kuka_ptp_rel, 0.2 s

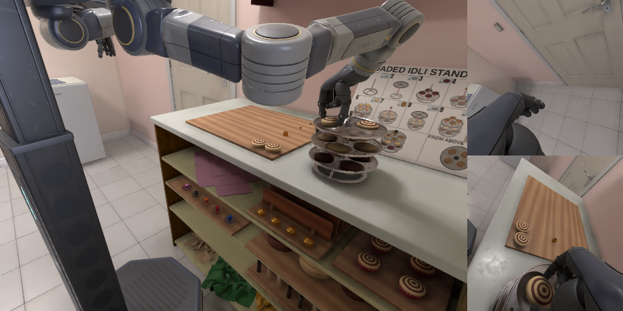R joints 87 80 -74 66 108 -95 -78, 396 -509 1040, -4 -5 -100, 50 86 -7, 26, tips 15 18 124, 15 74 125, 7 44 66, -10 41 59, -22 41 54. L joints -1 103 70 111 -74 -93 -72, 336 503 1167, 0 0 -100, -79 -61 0, 96, tips 15 12 123, 21 -106 124, 4 -106 125, -13 -107 122, -28 -104 102. Torso joints 632. Base. Camera -237 -687 1230, 70 56 -44, 62 -78 -1

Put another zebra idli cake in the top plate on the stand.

R: PTP_REL {A1 -0.06, A2 -0.38, A3 -0.15, A4 -0.18, A5 -0.30, A6 0.21, A7 -0.30}
R: GRIP(11.2)
R: SET_thumb({thumb_x -1.5, thumb_y -0.6, thumb_z -0.4})
L: PTP_REL {A1 -0.05, A2 -0.01, A3 -0.02, A4 0.01, A5 -0.01, A6 0.01, A7 0.03}
